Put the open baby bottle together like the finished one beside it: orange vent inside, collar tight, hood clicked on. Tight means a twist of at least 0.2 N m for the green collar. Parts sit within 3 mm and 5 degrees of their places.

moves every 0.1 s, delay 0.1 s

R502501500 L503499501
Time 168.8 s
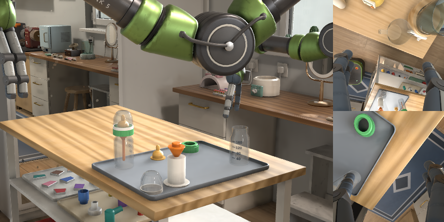C513 R552593651488599498529505596126t500425646i512574647m488574647e628535612 L425537458488599499421491560126t500575645i512426647m488426647e526520470

R502500500 B502496494
L503498501 B505485480
B509471462
R503504507 B512460448
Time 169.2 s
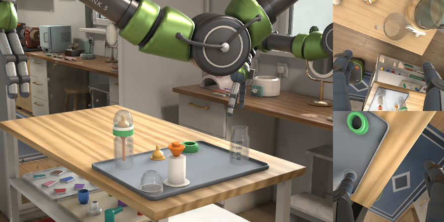C513 R562592660488599500534504594126t500425646i512574647m488574647e636535619 L424539474490599501424492564126t500575645i512426647m488426647e526520483

L505489512498501503500 B514455441
L503487508 B514456443
L501487499 B512464453
L498492491501500503500 B508477469
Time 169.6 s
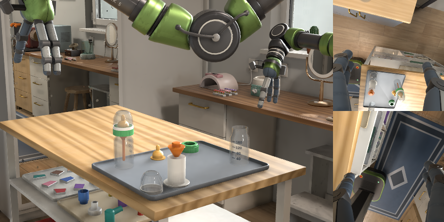C513 R596594694487599500549506587126t500425646i512574647m488574647e661536637 L430536535488599500436492577126t500575645i512426647m488426647e530520521

B502491487
L496505488
L498507493501500498500
L503505502
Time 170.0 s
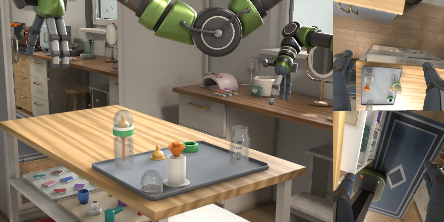C513 R599592693488599502551505586126t500425646i512574647m488574647e665536638 L429537536487599502438490577126t500575645i512426647m488426647e531520524

hold
hold
hold
L502495499
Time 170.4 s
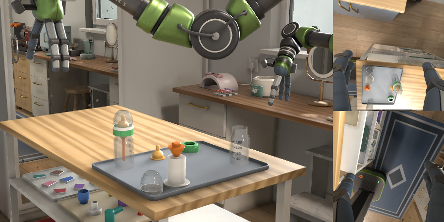C513 R601594696488599501551506586126t500425646i512574647m488574647e665535639 L431538540489599501438492578126t500575645i512426647m488426647e531521525

L499496495
L499498496500500501500
hold
hold
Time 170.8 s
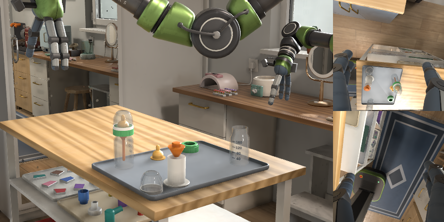C513 R600593694488599501551505586126t500425646i512574647m488574647e665536638 L430537538488599502437491578126t500575645i512426647m488426647e531520525

hold
R502501501t500501500i500499500m500499500 L505499503t500499500i500501500m500501500
R501501496500499502500t500509500i500491500m500491500 L507500501500502502500t500491500i500509500m500509500
R499501491501499503500t500512500i500488500m500488500 L510503501500504503500t500488500i500512500m500512500
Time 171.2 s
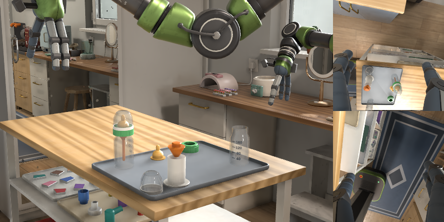C513 R600593695487599501551506586126t500428646i512571647m488571647e665536638 L431537539488599501438491578126t500572646i512429647m488429647e532521525

R496503483502498507500t500511500i500489500m500489500 L517508503499508505500t500489500i500511500m500511500
R494504477503497510500t500511499i500490499m500490499 L525514506498511508500t500489500i500511500m500511500
R492506470504495513500t500511500i500489500m500489500 L533519509498515510500t500489500i500511500m500511500
R491507465504494515500t500511500i500489500m500489500 L539522511498518512500t500489500i500511500m500511500
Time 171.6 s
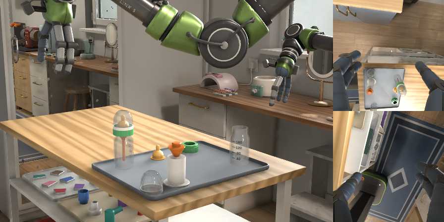C513 R598594688479598503548507588095t500443646i512555647m488555647e668541631 L437541540481598502447488584095t500557646i512444647m488444647e538528525

R490508461505493517500t500505500i500496500m500496500 L543524512498520513500t500489500i500511500m500511500
R489508459505493518500t500518499i500486500m500486500 L544525512497521514500t500489500i500511500m500511500
R488508459505493518500t500502500i500498500m500498500 L544526512497522514500t500489500i500511500m500511500
R488508459505494518500t500518498i500485499m500485499 L544526512497522513500t500499500i500500499m500500499
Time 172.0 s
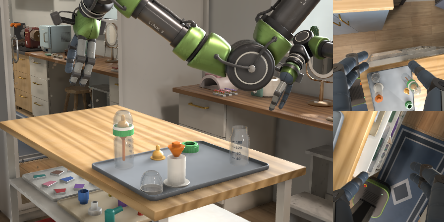C513 R594596676461592506539511591071t500457646i512544647m488544647e674548619 L449549543467594505468484594069t500544646i512458647m488458647e553541525

R488508459505494518500t500494500i500504500m500504500 L544526512497521513500t500490499i500508499m500508499
R489509459505493518500 L544526512497521513500t500497500i500503500m500503500
R489509460505493518500 L544526512498521514500t500495499i500505500m500505500
R489508460505493518500 L544526512498521514500t500488498i500509499m500509499
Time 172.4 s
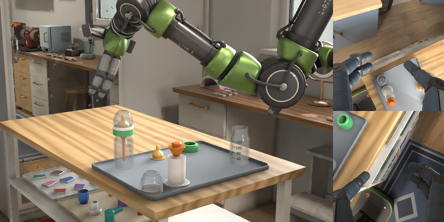C513 R589598665446583508532512594076t500453646i512546647m488546647e679552610 L460556546457590510490484598059t500538646i512462646m488462646e565547524

R488508459504493518500 L543526512498521514500t500475494i500519497m500519497
R488508459504493518500 L543526512497521513500t500502500i500499500m500499500
R488509459504494518500 L543527512497521513500t500511502i500494501m500494501
R489509460505494518500 L543527512497521513500
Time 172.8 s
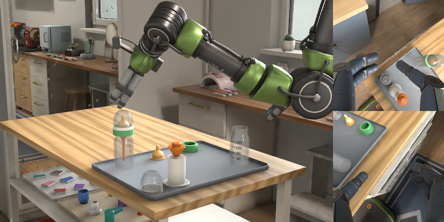C513 R584600650428569507521512597080t500451646i512548647m488548647e685555599 L475564551446582520518488598046t500531645i512468646m488468646e586554523

R489509460505494518500 L543527512498522514500
R489509460505493517500 L543526511498522514500
R488509460505493517500 L543527511497521514500
R488510460505493517500 L543527511497521514500
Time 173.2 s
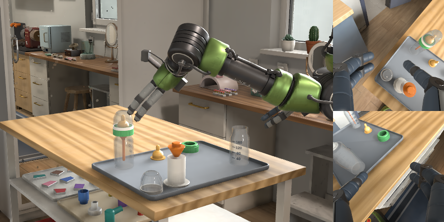C513 R580602637416554505512510599080t500451646i512548647m488548647e690556593 L488572554440574531541495591055t500537645i512465646m488465646e602556522

R488510460505493518500 L543527512497521514500
R488510460505494518500 L543527512498522514500
R488509460505494518500 L543527512498521514500
R489509460505494518500 L542527512498521513500
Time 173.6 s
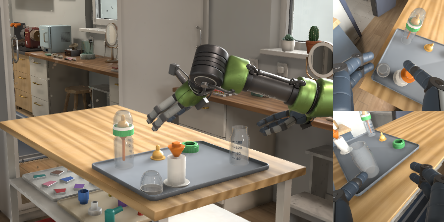C513 R576604626408539502505507600080t500451646i512548647m488548647e691556590 L499579557438566542559504581055t500537645i512465646m488465646e612556522

R490509463505494516500 L540525511497520513500
R491508468504494514500 L535522510497518511500
R493506475503495511500 L528518508498514509500
R495505483502496508500 L520513506499510506500
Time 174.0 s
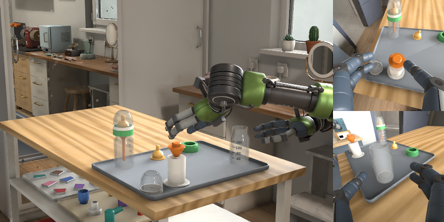C513 R571606613402521497497501600080t500451646i512548647m488548647e691556590 L511587561439559554574516566055t500537645i512465646m488465646e624554522

R498503490501498505500 L512508504
hold
hold
R501501501
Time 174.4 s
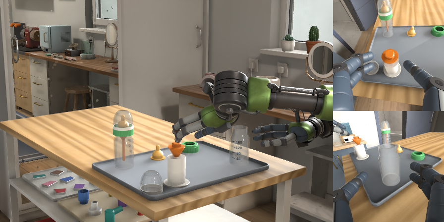C513 R570606610402517496496500600080t500451646i512548647m488548647e690556590 L514589561441557557576518562055t500537645i512465646m488465646e625554522

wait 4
R502502501 L503501502
R503502501
hold
hold
